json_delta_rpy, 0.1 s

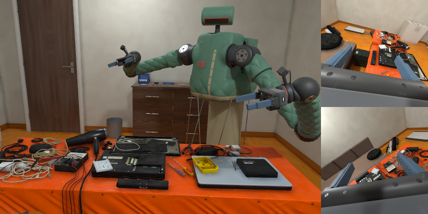R 701 -236 461, 89 43 -15, 39 -89 -24, 110. L 711 580 366, 71 -66 -24, -68 -73 -1, 110. Camera 1463 961 530, -66 -71 -23, -74 68 2

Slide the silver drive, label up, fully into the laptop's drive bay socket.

{"right": {"position": {"x": 0.3, "y": 0.0, "z": -0.3}}, "left": {"position": {"x": 14.9, "y": -11.2, "z": -16.0}, "rotation": {"roll": 0.0, "pitch": 0.7, "yaw": -1.3}}}
